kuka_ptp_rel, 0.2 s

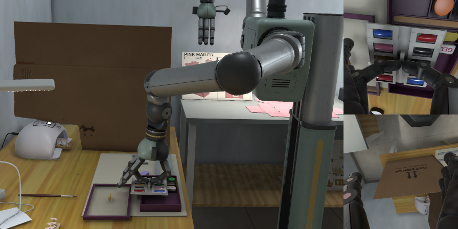R joints 9 135 43 138 -72 65 75, 279 -250 433, 0 0 -100, 0 100 0, 126, tips 0 -75 145, 23 74 147, 0 74 147, -23 74 147. L joints 84 64 -101 115 -73 -14 143, 461 331 44, 11 0 -99, -99 -8 -11, 0, tips 0 11 129, 23 -78 144, 0 -7 130, -23 -86 142. Torso joints 681. Base. Camera 385 1426 565, 1 -96 -27, -100 -2 3

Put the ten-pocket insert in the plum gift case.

R: PTP_REL {A1 -0.06, A2 0.02, A3 -0.05, A4 -0.04, A5 0.00, A6 -0.05, A7 -0.06}
L: PTP_REL {A1 -0.59, A2 5.90, A3 0.09, A4 2.80, A5 0.61, A6 -0.40, A7 -3.33}
L: GRIP(0.0)
